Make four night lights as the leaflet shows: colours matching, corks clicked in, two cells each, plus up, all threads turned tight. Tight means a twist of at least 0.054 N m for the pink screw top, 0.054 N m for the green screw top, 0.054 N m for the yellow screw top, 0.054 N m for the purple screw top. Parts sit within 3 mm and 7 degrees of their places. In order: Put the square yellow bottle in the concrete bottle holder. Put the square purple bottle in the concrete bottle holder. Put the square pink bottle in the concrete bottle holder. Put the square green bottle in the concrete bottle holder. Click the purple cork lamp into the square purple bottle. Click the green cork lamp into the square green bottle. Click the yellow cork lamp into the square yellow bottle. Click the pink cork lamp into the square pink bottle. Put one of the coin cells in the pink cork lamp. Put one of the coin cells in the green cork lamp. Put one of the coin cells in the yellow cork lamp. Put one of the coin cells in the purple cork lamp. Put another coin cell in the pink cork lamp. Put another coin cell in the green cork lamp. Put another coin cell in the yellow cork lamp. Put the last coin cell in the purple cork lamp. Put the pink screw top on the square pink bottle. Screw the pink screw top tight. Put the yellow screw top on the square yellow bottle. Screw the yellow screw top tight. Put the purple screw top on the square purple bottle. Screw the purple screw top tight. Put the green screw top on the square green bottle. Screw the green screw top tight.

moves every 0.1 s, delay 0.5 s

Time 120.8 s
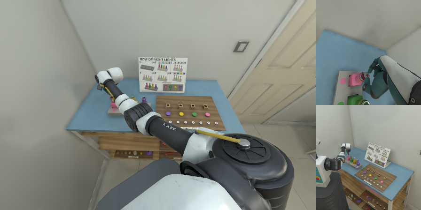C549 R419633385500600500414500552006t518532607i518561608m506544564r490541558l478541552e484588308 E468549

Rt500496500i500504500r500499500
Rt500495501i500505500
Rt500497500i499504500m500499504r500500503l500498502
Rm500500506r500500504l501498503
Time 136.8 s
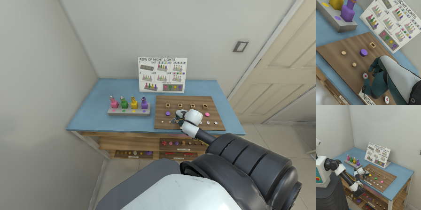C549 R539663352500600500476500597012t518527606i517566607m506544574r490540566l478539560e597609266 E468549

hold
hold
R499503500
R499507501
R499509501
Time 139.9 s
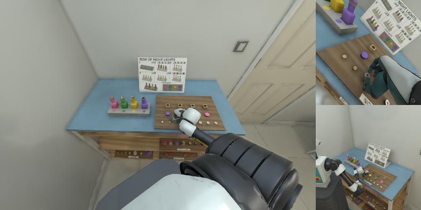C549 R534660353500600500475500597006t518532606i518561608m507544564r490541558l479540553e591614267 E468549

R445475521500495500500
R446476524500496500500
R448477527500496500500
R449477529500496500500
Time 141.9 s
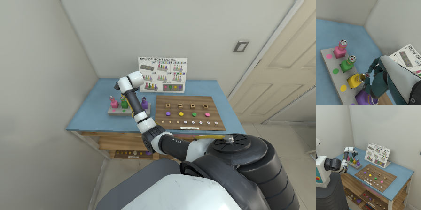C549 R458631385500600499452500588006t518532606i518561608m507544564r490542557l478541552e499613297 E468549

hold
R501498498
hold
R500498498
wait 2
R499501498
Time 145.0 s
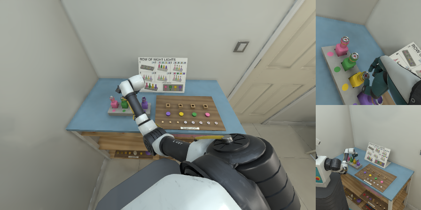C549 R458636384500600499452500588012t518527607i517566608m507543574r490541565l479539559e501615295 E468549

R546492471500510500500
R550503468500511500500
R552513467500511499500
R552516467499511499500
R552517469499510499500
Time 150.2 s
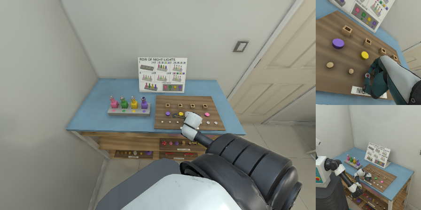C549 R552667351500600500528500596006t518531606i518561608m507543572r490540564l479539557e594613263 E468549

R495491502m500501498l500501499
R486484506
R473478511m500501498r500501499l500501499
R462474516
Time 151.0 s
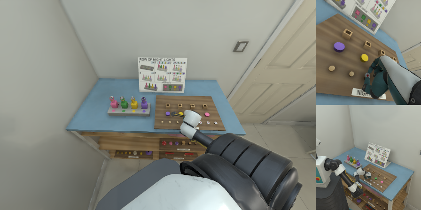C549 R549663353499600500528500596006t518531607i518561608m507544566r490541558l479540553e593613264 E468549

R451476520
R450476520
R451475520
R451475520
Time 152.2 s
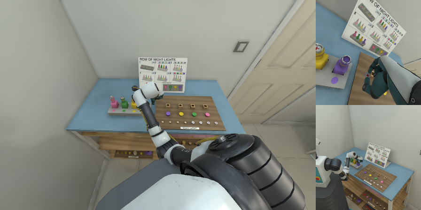C549 R495635376500600500528500596006t518531606i518561608m507544564r490541558l478541552e515626286 E468549

R497503500
hold
hold
hold
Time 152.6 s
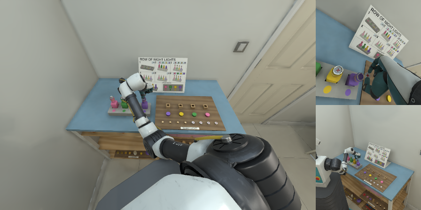C549 R479630383501600500528500596006t518531606i518561608m507544564r490541558l478541552e501617293 E468549

hold
hold
R500498498
R501498497
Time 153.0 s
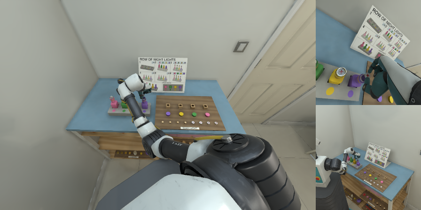C549 R477631383500600500528500596006t518531606i518561608m507544564r490541558l478541552e499616293 E468549

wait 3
R500501498
R500504497
R500508497
R499509497
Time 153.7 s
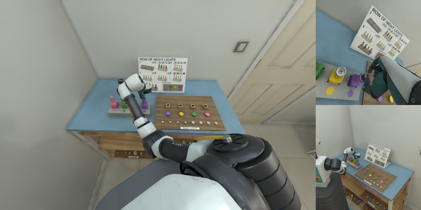C549 R478631383500600500528500596006t518531606i518561608m507544564r490541558l478541552e500616293 E468549

R499508498
R499505498
R500502499
Rt499502499i500496499
Rt500501500i500499500
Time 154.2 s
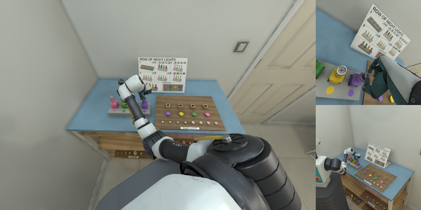C549 R478633382500600500528500596006t518531606i518561608m507544564r490541558l478541552e500617292 E468549

Rt500499500i500501500
Rt500496501i500503500
Rt500496500i500504500
Ri500504500m500499504r500500502l500499502
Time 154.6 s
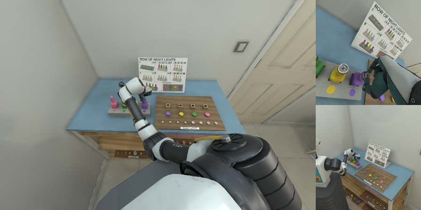C549 R477636382500600500528500596006t518531606i518561608m507544564r490541558l478541552e501618291 E468549

Rm500500506l500499504
Rm500500506r500499506l500499503
Ri499500500m500500506
Rr500499505l501500502
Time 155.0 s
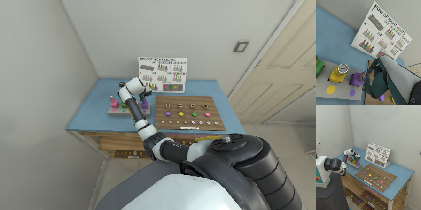C549 R478636382500600500528500596008t518530607i518562608m507544564r490541558l478541552e501618291 E468549

Rr500500502
Rr500500502
Rl500500502
hold
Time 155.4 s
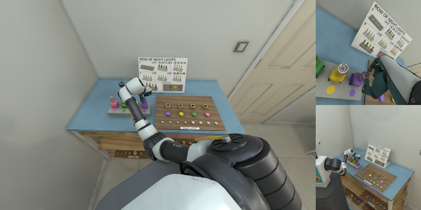C549 R478636382500600500528500596013t518527607i518566608m507544570r490541561l478540556e501618291 E468549

R502496498
R506493496500502501500m499500501
R518494492500505500500
R534500486500507500500
R547508481500508500500
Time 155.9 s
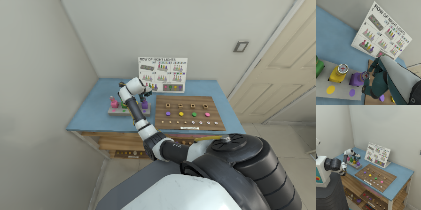C549 R478636382500600500528500596013t518527607i517566608m507544574r490540566l479539558e501618291 E468549

R554512479500508500500
R556514478500508500500
R555515478500508500500
R556516478500509499500
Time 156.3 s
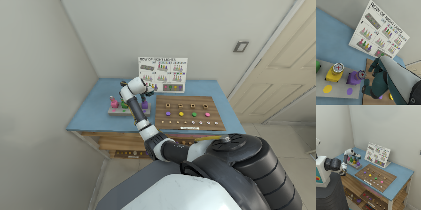C549 R482635381500600500532500595012t518527607i517566608m506544574r490540566l479539559e502619291 E468549

R555515479499510499500
R556515479499510499500
R556515478500510500500
R556516478500509500500
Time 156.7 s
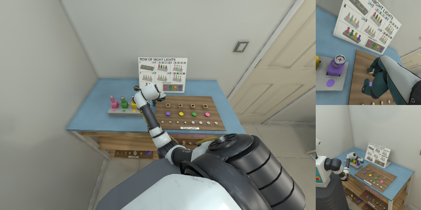C549 R503640373499600500542500591012t518527607i517566608m506544574r490540566l479539559e516627285 E468549

R555515479500509500500
R556516479500509499500
R555516479500508499500
R553517480499508500500
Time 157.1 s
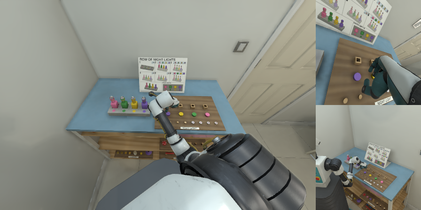C549 R525647365500600500553500585012t518527607i517566608m506544574r490540566l479539559e538632279 E468549

R549518481499508500500
R539518485500508500500
R523516490500506500500
R509511496
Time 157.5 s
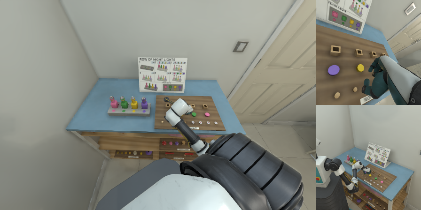C549 R547653357500600500563500577012t518527607i517566608m506544574r490540566l479539559e568628272 E468549

hold
hold
R498499501
hold
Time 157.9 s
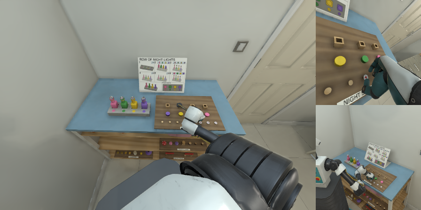C549 R564661351500600500571500571012t518527607i517566608m506544574r490540566l479539559e596609270 E468549

hold
R499499500
hold
hold
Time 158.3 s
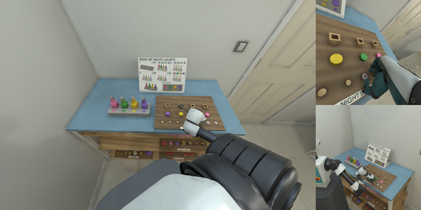C549 R566663350499600500572501569012t518527607i517566608m506544574r490540566l479539559e598608269 E468549

hold
hold
R498499501
R497499502
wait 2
R499499500
hold
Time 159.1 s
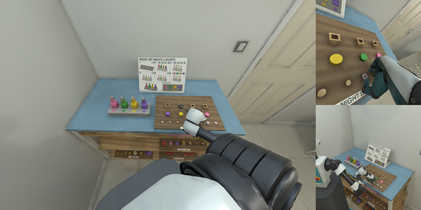C549 R566663350499600500572501570012t518527607i517566608m506544574r490540566l479539559e598608269 E468549

R499501500
R499505500
R498508500500501499500
R498508500
R498506500
hold
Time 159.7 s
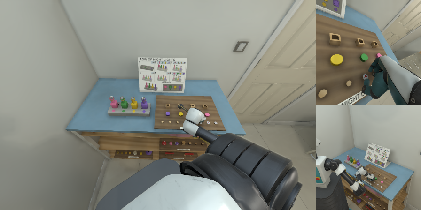C549 R566663351499600500572501570012t518527607i517566608m506544574r490540566l479539559e597609269 E468549

hold
hold
Rt500505500i501494500
R499499500
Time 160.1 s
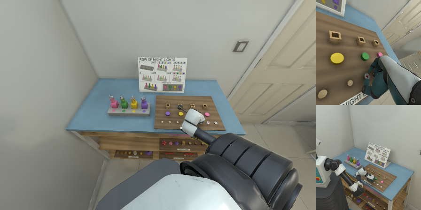C549 R566666351500600500572500569012t518527607i517566608m506544574r490540566l479539559e594612267 E468549

Rt500505500i501494500
Rt500500499i500499499
Rt500501498i500497498m500500499r500500499
Rt500502498i500496497m500500497r500500497l500500497
hold
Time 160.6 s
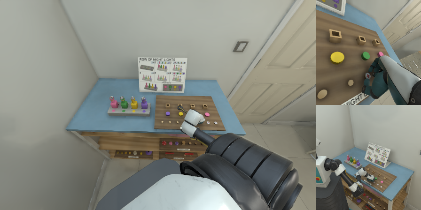C549 R566667351500600500572500569011t518528607i517565608m506544574r490540566l479539559e593613266 E468549

Rt500503499i501496499m500500497r500500497l501500497
Rm500500497r500500497l501501498
Rm500500497l501501498
Rm500500497r500500497l500500498
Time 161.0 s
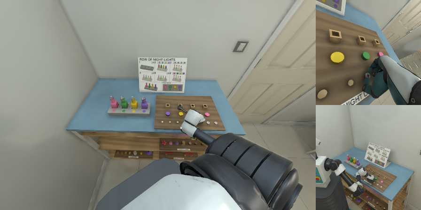C549 R566667351500600500572500569007t518530606i518561608m506544574r490540566l479539559e593613266 E468549

R499498500m500500497r500500497l500500498
R498492501
R496485501500499500500i500495498m500501497r499501498l500501499
R487474503500496500500
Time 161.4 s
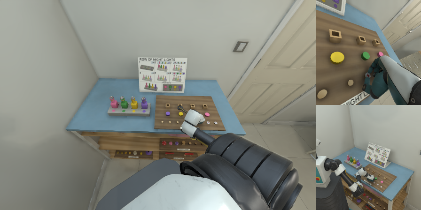C549 R566667351500600500572500569006t518531606i518561608m506544570r490540562l479540556e593613266 E468549

R477468505500491500500
R463467509500486500500r500502499
R452471512500482500500
R445476513500481500500
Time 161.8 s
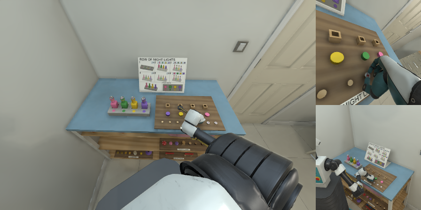C549 R566666351500600500573500569006t518531606i518561608m506544566r491540559l479540553e594612267 E468549

R442480514500481500500
R442483514500481500500
R442484514500481500500
R443483513500480500500
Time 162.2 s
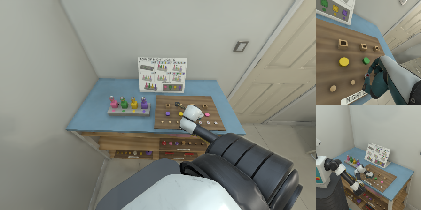C549 R558656353500600500565500576006t518531607i518561608m506545564r490541558l478541553e593612270 E468549

R442483513500479500500
R443483513500479500500
R442483513501479500500
R443483513501480500500
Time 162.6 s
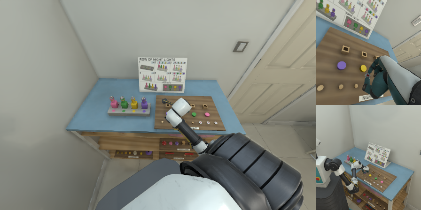C549 R537648358500600500543500590006t518531607i518561608m506545564r490543557l478541552e566629272 E468549

R442483513500480500500
R443483513500480500500
R443483513500479501500
R444483512501480501500
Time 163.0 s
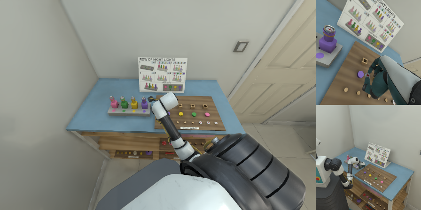C549 R518642362500600499521501598006t518531607i518561608m506545564r490543557l478541552e539633276 E468549

R443482512501480501500
R442482512501480500500
R442482512500479500500
R442482513500479501500
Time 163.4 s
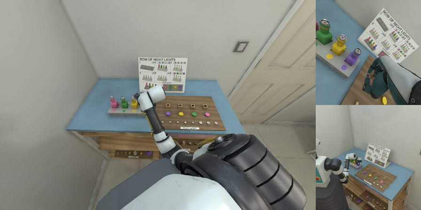C549 R493635368501600500490501599006t518531607i518561608m506545564r490543557l478541552e518629281 E468549

R444482513500480501500
R443483512500480501500
R444483512501480501500
R443485512501480501500
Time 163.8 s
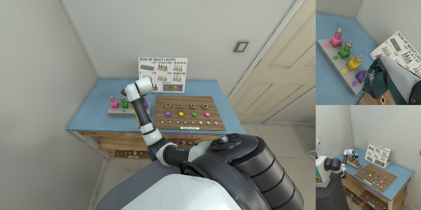C549 R471629373501600500464500593006t518531607i518561608m506545564r490543557l478541552e503621287 E468549

R446489511501481501500
R453497510500481501500
R462506508500483501500
R474517506500489501500
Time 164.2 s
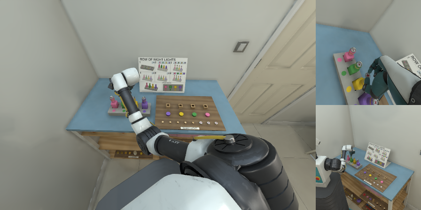C549 R449623379501600499439501580006t518531607i518561608m506545564r490543557l478541552e493610296 E468549

R482525503
R491526501
R496521500
R499511499501500500500
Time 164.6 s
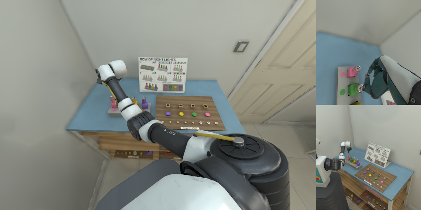C549 R428619383500600500420501560006t518531607i518561608m506545564r490543557l478541552e485594305 E468549

R500504499
hold
hold
hold
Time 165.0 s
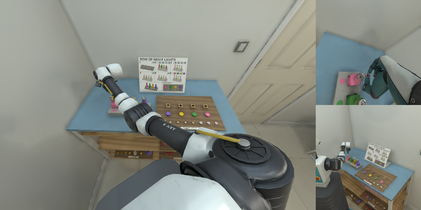C549 R420628385500600499415501552006t518531607i518561608m506545564r490543557l478541552e484587308 E468549

hold
R501498498
R501498497
R501498497
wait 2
R499501497
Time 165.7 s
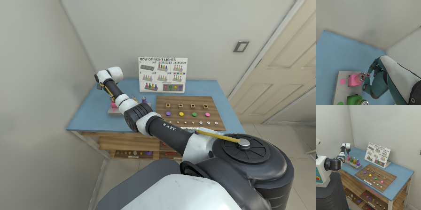C549 R419631386500600500415500552006t518531607i518561608m506545564r490543557l478541552e484588308 E468549

R497505496
R497508496
R498509497
R500508498
R500506498
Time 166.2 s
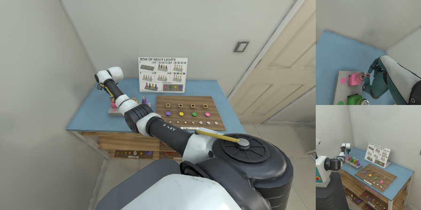C549 R420631385500600500415500552006t518531607i518561608m506545564r490543557l478541552e484589308 E468549

hold
Ri501496498
R500498498t500501500i500499500
Rt500499500i500501500
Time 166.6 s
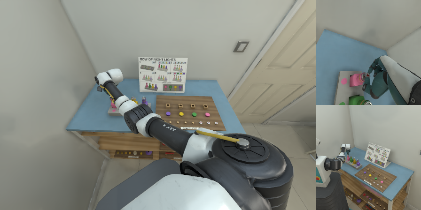C549 R419634385500600500415500552006t518531607i518561608m506545564r490543557l478541552e484589307 E468549

Rt500496500i500503500
Rt500495501i500505500
Rt500497500m500499504r500500502l500499502
Rm500500506l501498503
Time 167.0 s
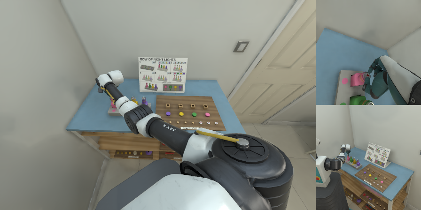C549 R419636384500600500415500552006t518531607i518561608m506545564r490543557l478541552e484589307 E468549

Rt500501499m500500506r500497504l501498503
Ri499500499m500500505r500498504l501498503
Rm500499504r500499503l500500502
Rr500500502l500500502
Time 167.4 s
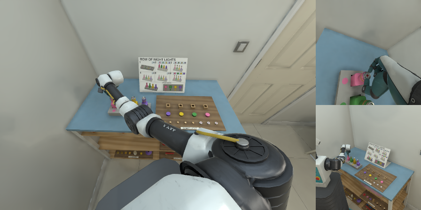C549 R419636384500600500415500552012t518527607i518565608m506545564r490543557l478541553e484589307 E468549

Rr500500502
Rr500500502l500500502
Rr500500502
R500495499r500500502
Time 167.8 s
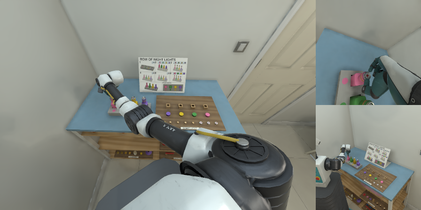C549 R419636384500600500415500552012t518528606i517566608m506544572r490540562l479538557e484589307 E468549

R501488499
R506477498500499500500
R516468495500497500500
R530470491500493500500
R545479488500487500500
R554494487499483500500
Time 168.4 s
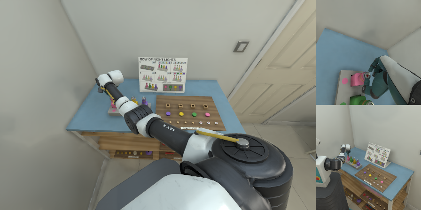C549 R419635384500600500415500552012t518528606i517566608m506543574r490540565l478539559e484589307 E468549

R557505487499482500500
R559511486499483500500
R558513485500483499500
R558513485500483499500
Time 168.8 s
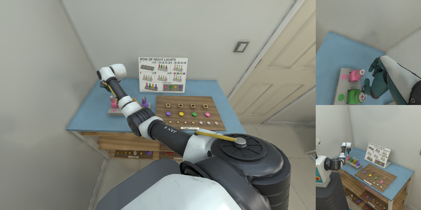C549 R425626383500600500413500549012t518528606i517566608m506543574r490540566l478539559e486593306 E468549

R557513486499483500500
R557514486499484500500
R558514486499484500500
R558514486499484500500
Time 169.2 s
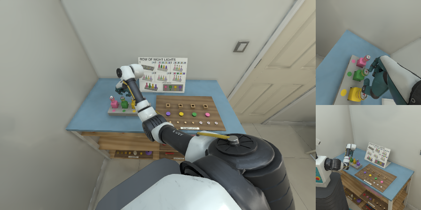C549 R449627378499600500403499526012t518528606i517566608m506543574r490540566l478539559e499606307 E468549

R558513486499483500500
R558513486499483499500
R558513486499483500500
R558513486499484500500
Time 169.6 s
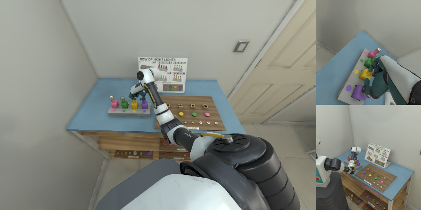C549 R471633373500600501400500504012t518528606i517566608m506543574r490540566l478539559e519615308 E468549

R558513486499484500500
R557513486500484500500
R557513487500484500500
R556513486500484500500
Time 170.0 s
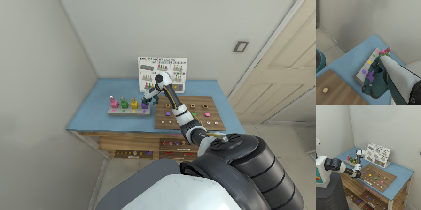C549 R493638368500600500402500482012t518528606i517566608m506543574r490540566l478539559e543617308 E468549

R556512487499484500500
R556513487499484500500
R557513487500484500500
R557513486500484500500
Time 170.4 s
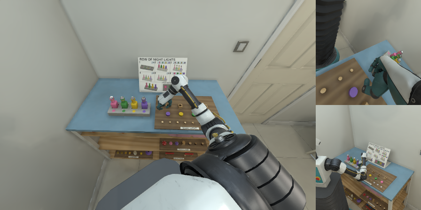C549 R516644363500600500408500460012t518528606i517566608m506543574r490540566l478539559e567612306 E468549

R556512486500484500500
R557513487499485499500
R556513487500487499500
R553514487500488500500
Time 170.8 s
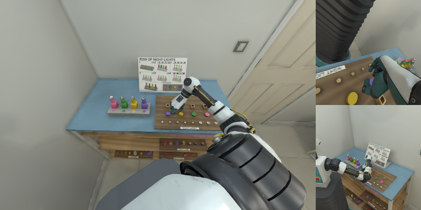C549 R538650359499600500419500441012t518528606i517566608m506543574r490540566l478539559e585602304 E468549

R548515488500486500500
R536515491500487499500
R520513495500491499500
R506509497
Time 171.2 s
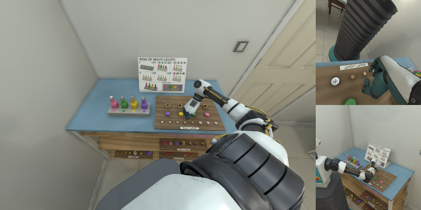C549 R560655354500600500433500426012t518528606i517566608m506543574r490540566l478539559e596591301 E468549

hold
hold
hold
hold
